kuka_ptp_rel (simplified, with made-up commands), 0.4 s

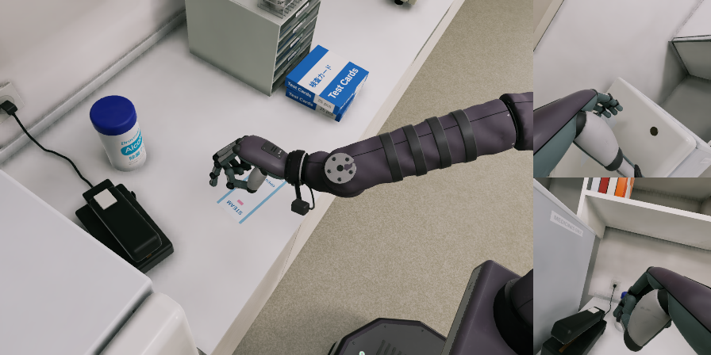R joints -23 36 6 92 45 -25 -35, 745 72 1113, 53 42 -73, 83 -10 55, 0, tips 22 47 89, 15 42 141, 6 35 80, -9 32 71, -22 32 63. L joints 3 -27 10 141 61 -54 10, 469 369 1260, 98 6 -19, 3 -98 -17, 114, tips 15 24 137, 21 -109 141, 4 -109 141, -13 -110 136, -28 -111 118. Torso joints 535. Camera 494 388 1791, 22 -48 -85, -83 -55 9

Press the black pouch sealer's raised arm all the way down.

R: PTP_REL {A1 -2.16, A2 15.70, A3 0.79, A4 -10.82, A5 -16.36, A6 -10.46, A7 0.74}
L: PTP_REL {A1 0.00, A2 -0.09, A3 0.00, A4 0.04, A5 0.02, A6 0.03, A7 -0.02}
